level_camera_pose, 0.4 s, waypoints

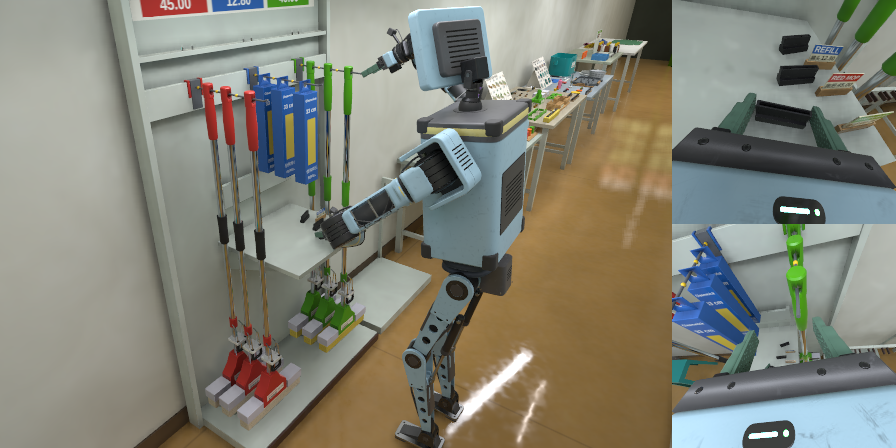R 127 328 1840, -75 52 40, 47 0 88, 76. L -36 938 1726, -51 45 73, 82 -1 57, 75. Base. Camera 961, 0 46 89, 100 0 0
R532582710425552540547500588076 L491735681449545573582499557075 B500500500

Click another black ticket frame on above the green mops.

L491735681450545574582498557057
